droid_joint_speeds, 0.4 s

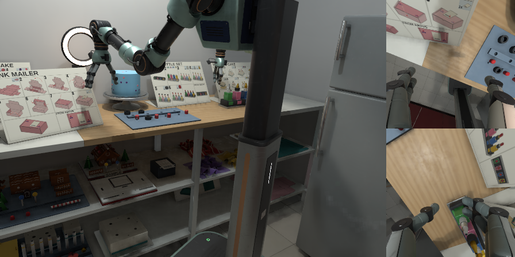R joints 5 58 85 58 -93 39, 432 -562 177, 0 1 -100, 73 -68 0, 43, tips 0 -30 145, 12 30 146, -12 30 146. L joints 38 -6 78 -5 -115 91, 589 192 221, 0 0 -100, 0 -100 0, 126, tips 0 75 145, 12 -74 147, -12 -74 147. Torso joints 891. Base. Camera -493 1005 466, 54 -78 -32, -81 -59 6

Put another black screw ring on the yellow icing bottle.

[-0.01, 0.00, -0.01, 0.01, 0.01, -0.01, 0.66, 0.000, 0.000, 0.000, 0.000, 0.000, 0.000, 0.000, 0.000, 0.000, -0.01, -0.01, 0.02, -0.02, -0.01, 0.00, 0.00, 0.000, 0.000, 0.000, 0.000, 0.000, 0.000, 0.000, 0.000, 0.000, 0.000, -0.014, 0.084, 0.428]
